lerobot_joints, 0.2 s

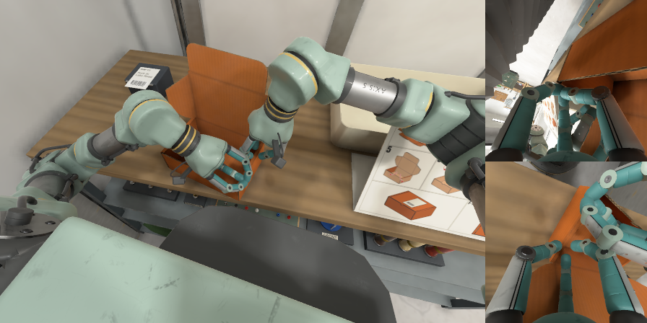R joints 82 8 -79 107 -132 106 161, 406 93 942, 3 24 -97, 12 96 25, 17, tips 0 -17 147, 15 9 147, -15 8 147. L joints 30 49 -31 143 -128 94 110, 331 102 923, 11 -68 -72, 43 69 -58, 0, tips 0 -1 136, 5 -8 142, -5 -8 142. Torso joints 340. Base. Head 19 55. Camera 92 22 1363, 54 18 -82, 32 -95 0
{"right_j1.pos": 82.2, "right_j2.pos": 8.0, "right_j3.pos": -79.4, "right_j4.pos": 107.0, "right_j5.pos": -131.8, "right_j6.pos": 106.0, "right_j7.pos": 160.7, "right_grip.pos": 12, "right_thumb_x.pos": 0.0, "right_thumb_y.pos": -16.6, "right_thumb_z.pos": 146.9, "right_index_x.pos": 14.6, "right_index_y.pos": 8.6, "right_index_z.pos": 146.6, "right_middle_x.pos": -14.6, "right_middle_y.pos": 8.1, "right_middle_z.pos": 146.7, "left_j1.pos": 30.3, "left_j2.pos": 48.6, "left_j3.pos": -30.6, "left_j4.pos": 142.8, "left_j5.pos": -127.9, "left_j6.pos": 93.7, "left_j7.pos": 109.6, "left_grip.pos": 0, "left_thumb_x.pos": 0.0, "left_thumb_y.pos": -1.3, "left_thumb_z.pos": 135.8, "left_index_x.pos": 5.3, "left_index_y.pos": -7.6, "left_index_z.pos": 142.3, "left_middle_x.pos": -5.0, "left_middle_y.pos": -7.5, "left_middle_z.pos": 142.5, "t1.pos": 340.1, "forward.pos": 0.0, "left.pos": 0.0, "turn_left.pos": 0.0, "pan.pos": 18.6, "tilt.pos": 55.3}

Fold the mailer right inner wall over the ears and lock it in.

{"right_j1.pos": 82.1, "right_j2.pos": 7.8, "right_j3.pos": -79.8, "right_j4.pos": 107.4, "right_j5.pos": -132.6, "right_j6.pos": 106.4, "right_j7.pos": 162.2, "right_grip.pos": 5, "right_thumb_x.pos": 0.0, "right_thumb_y.pos": -10.9, "right_thumb_z.pos": 146.9, "right_index_x.pos": 10.6, "right_index_y.pos": 5.6, "right_index_z.pos": 146.6, "right_middle_x.pos": -9.8, "right_middle_y.pos": 6.2, "right_middle_z.pos": 146.7, "left_j1.pos": 29.3, "left_j2.pos": 48.7, "left_j3.pos": -31.0, "left_j4.pos": 141.8, "left_j5.pos": -127.8, "left_j6.pos": 93.6, "left_j7.pos": 109.0, "left_grip.pos": 19, "left_thumb_x.pos": 0.0, "left_thumb_y.pos": -13.7, "left_thumb_z.pos": 126.3, "left_index_x.pos": -19.8, "left_index_y.pos": 15.2, "left_index_z.pos": 115.3, "left_middle_x.pos": 20.0, "left_middle_y.pos": 16.4, "left_middle_z.pos": 115.4, "t1.pos": 339.6, "forward.pos": 0.0, "left.pos": 0.0, "turn_left.pos": 0.0, "pan.pos": 18.6, "tilt.pos": 55.3}
